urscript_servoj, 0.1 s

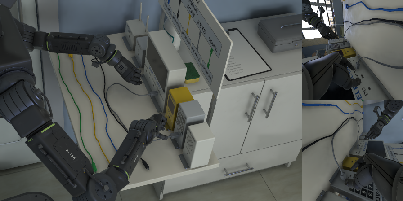R joints 30 51 -53 105 43 -32 -46, 549 -180 935, 69 -14 -71, 18 98 -2, 17, tips 14 20 104, 13 60 105, 6 38 59, -8 34 51, -18 33 47. L joints 24 30 -37 99 43 -45 -74, 573 99 937, 76 7 -64, -1 100 9, 16, tips 14 -20 104, 12 -60 106, 6 -37 58, -9 -34 51, -18 -33 46. Torso joints 826. Base. Camera -84 -1143 2263, 35 60 -72, 90 -42 9
servoj([0.5271, 0.8868, -0.9180, 1.8348, 0.7476, -0.5576, -0.8019]) # right
rq_move(203) # right
set_thumb([0.014, 0.020, 0.104]) # right
set_index([0.013, 0.060, 0.105]) # right
set_middle([0.006, 0.038, 0.059]) # right
set_ring([-0.008, 0.034, 0.051]) # right
set_little([-0.018, 0.033, 0.047]) # right
servoj([0.4131, 0.5161, -0.6491, 1.7287, 0.7483, -0.7794, -1.2853]) # left
rq_move(203) # left
set_thumb([0.014, -0.020, 0.104]) # left
set_index([0.012, -0.060, 0.106]) # left
set_middle([0.006, -0.037, 0.058]) # left
set_ring([-0.009, -0.034, 0.051]) # left
set_little([-0.018, -0.033, 0.046]) # left
set_torso([0.826])
set_base([0.000, 0.000, 0.0000])

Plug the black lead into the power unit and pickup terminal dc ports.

servoj([0.3243, 0.8371, -0.7435, 1.9787, 0.3709, -0.7280, -0.4783]) # right
rq_move(201) # right
set_index([0.012, 0.060, 0.105]) # right
set_middle([0.005, 0.037, 0.061]) # right
set_ring([-0.008, 0.034, 0.055]) # right
set_little([-0.018, 0.033, 0.049]) # right
servoj([0.2452, 0.6180, -0.5009, 1.8558, 0.6212, -0.7612, -1.1078]) # left
set_thumb([0.013, -0.019, 0.104]) # left
set_middle([0.006, -0.037, 0.062]) # left
set_ring([-0.009, -0.034, 0.055]) # left
set_little([-0.018, -0.033, 0.049]) # left
